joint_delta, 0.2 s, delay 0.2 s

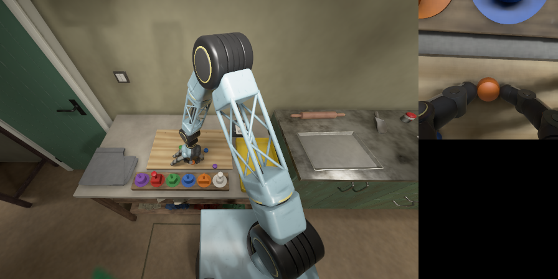R joints -26 45 8 117 -12 18 -48, 539 309 42, 0 3 -100, 1 100 3, 28, tips 0 -27 176, 30 125 157, 0 25 178, -30 119 162. Torso joints 629. Base. Camera 16 203 924, 62 0 -78, 0 -100 0

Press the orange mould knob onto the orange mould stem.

R500500499501502499503479t500522491i500491507m500468486r500495504 B500500500
